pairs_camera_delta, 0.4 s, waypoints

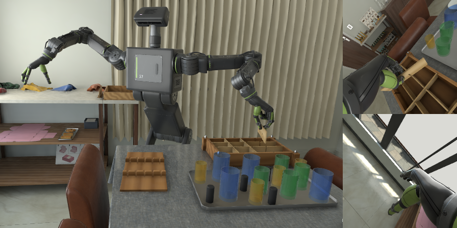R -709 -169 1465, -4 97 23, -87 8 -49, 96, tips 15 -12 123, 21 106 124, 4 106 125, -13 107 122, -28 104 102. L 394 57 1201, -2 98 21, -98 -6 21, 0, tips 16 -40 123, 22 -56 124, 4 -55 123, -10 -40 66, -21 -39 60. Base. Camera 1219, 4 -97 -24

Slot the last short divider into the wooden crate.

R: position x=-1 y=+1 z=-1 rotation rx=+0.1 ry=-0.2 rz=-0.1 thumb thumb_x=+0 thumb_y=+0 thumb_z=+0 | L: position x=+20 y=+19 z=+13 rotation rx=+0.8 ry=-14.8 rz=-4.1 grip=+1 thumb thumb_x=+1 thumb_y=-8 thumb_z=-3 index index_x=-1 index_y=+4 index_z=-2 middle middle_x=+0 middle_y=+4 middle_z=-2 ring ring_x=+0 ring_y=+0 ring_z=-1 little little_x=+0 little_y=+0 little_z=-1 | base forward=+0 left=+0 turn_left=+0.0
